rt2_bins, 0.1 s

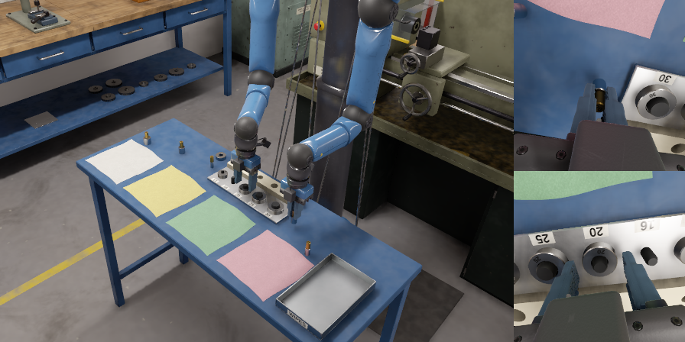R 434 -13 47, 0 0 -100, 0 -100 0, 55. L 454 217 59, 0 0 -100, 0 -100 0, 13. Base. Camera 1488 921 1141, -62 -52 -59, -66 75 3

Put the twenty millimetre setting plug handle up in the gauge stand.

0 126 124 137 128 128 128 105 126 124 139 128 128 128 254 128 128 128
